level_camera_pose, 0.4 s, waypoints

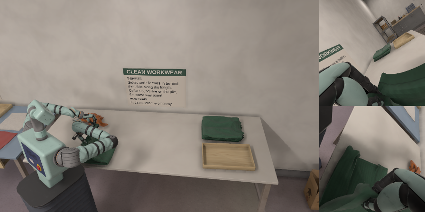R -645 1255 1439, 42 90 -8, -66 36 66, 0, tips 11 36 104, 18 42 105, 2 43 107. L -609 1223 1640, 41 91 -8, -89 38 -26, 0, tips 13 -26 103, 17 -34 103, 4 -36 104. Base. Camera 1449, -3 55 83, 100 6 0
R339814610542590492434536566000t500500500i500500500m500500500 L348806660541591492411538474000t500500500i500500500m500500500 B500500500

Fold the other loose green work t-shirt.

R339814610541591492434536566000t508539473i496473483m503483490 Lt505463479i496522484m502510492
